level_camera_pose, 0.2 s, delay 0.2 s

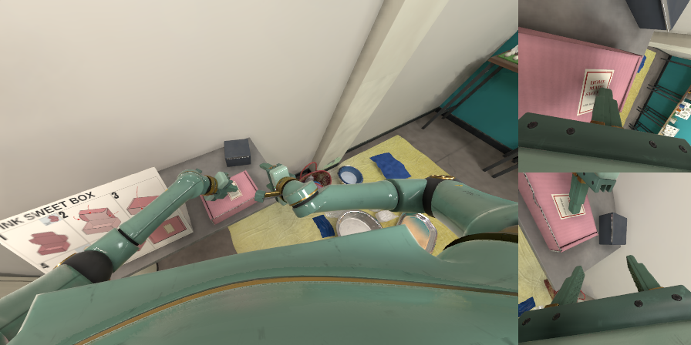R 32 506 309, -38 62 68, -31 -78 54, 69. L -95 630 324, 54 77 32, 67 -63 39, 0. Base. Head -10 58. Camera 1530, 1 84 54, 100 -1 0
R508627327462562568469422554069 L476657331554577532567437539000 B500500500 E500500

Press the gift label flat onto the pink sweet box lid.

L479656327554578532567437539000
